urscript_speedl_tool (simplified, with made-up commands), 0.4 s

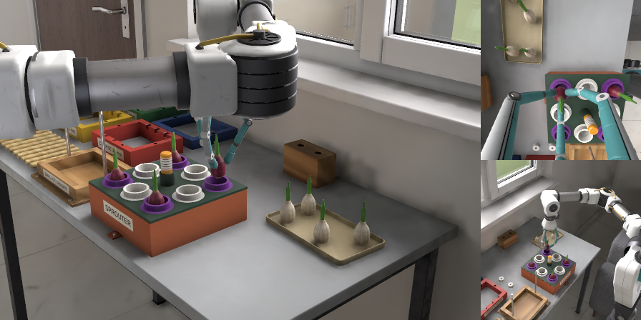R -43 472 1149, 1 100 0, -98 1 -18, 22, tips 0 -17 199, 14 8 200, -15 9 200. Base. Camera 605, 0 38 92, 100 0 0

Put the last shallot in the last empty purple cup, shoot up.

speedl(in_tool([-0.002, 0.002, 0.007, 0.00, 0.00, 0.00]), a=5)
rq_move(245)
set_thumb([0.000, 0.000, 0.000])
set_index([0.000, 0.000, 0.000])
set_middle([0.000, 0.000, 0.000])
set_base([0.000, 0.000, 0.000])
